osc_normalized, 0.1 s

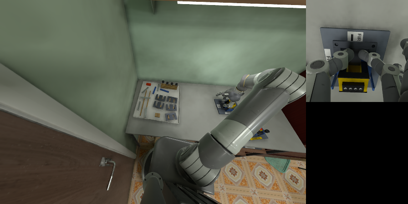R 620 -335 56, 0 -1 -100, 98 21 0, 8, tips 0 -18 177, 30 95 177, 0 13 179, -30 94 176. Base. Camera 7 173 835, 52 13 -85, 24 -97 0

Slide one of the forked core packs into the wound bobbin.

[-0.004, -0.019, 0.001, -0.009, -0.003, 0.000, 1.00, 0.000, 0.000, 0.000, 0.000, 0.000, 0.000, 0.000, 0.000, 0.000, 0.000, 0.000, 0.000, 0.000, 0.000, 0.000]
